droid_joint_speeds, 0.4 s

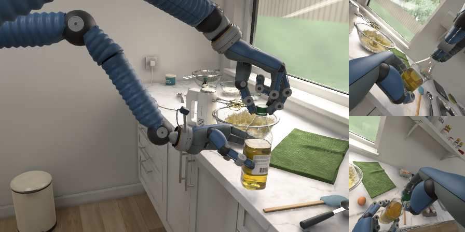R joints 120 -3 33 55 -75 -51 79, 962 -105 279, 12 -4 -99, 90 -41 13, 25, tips 25 49 197, 42 101 200, 10 100 199, -19 68 91. L joints 100 -11 20 68 9 44 54, 962 -95 105, 59 -74 -34, -78 -62 0, 78, tips 25 -23 198, 42 -126 200, 12 -128 200, -19 -69 90. Torso joints 370. Camera 378 -911 580, 33 88 -33, 94 -35 2

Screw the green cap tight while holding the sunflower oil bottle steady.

[-0.18, -0.20, -0.07, -0.46, 0.15, -0.42, 0.13, 0.80, -0.009, -0.060, 0.015, 0.005, 0.038, 0.009, 0.001, 0.030, 0.010, 0.000, 0.000, 0.000, 0.01, 0.00, 0.00, 0.01, 0.00, 0.01, 0.00, 0.58, 0.003, -0.001, -0.002, 0.000, 0.000, 0.000, 0.000, 0.000, 0.000, 0.000, 0.000, 0.000, 0.000]
